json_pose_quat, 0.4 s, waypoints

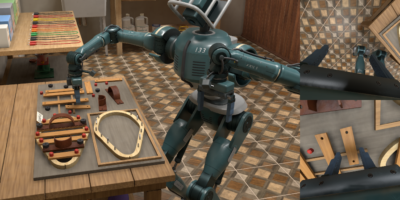R 405 -469 74, 0 0 -100, 47 88 0, 48. L 380 343 274, 0 0 -100, 0 -100 0, 110. Base. Camera 1371 1055 855, -63 -66 -41, -72 69 0
{"right": {"position": [0.405, -0.469, 0.074], "rotation": [0.001, 0.242, 0.970, -0.002], "gripper": 0.048}, "left": {"position": [0.380, 0.343, 0.274], "rotation": [0.001, 1.000, 0.000, 0.002], "gripper": 0.110}, "base": [0.000, 0.000, 0.000]}

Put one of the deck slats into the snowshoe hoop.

{"right": {"position": [0.403, -0.467, 0.062], "rotation": [0.062, 0.242, 0.968, -0.010], "gripper": 0.038}, "left": {"position": [0.380, 0.342, 0.274]}}
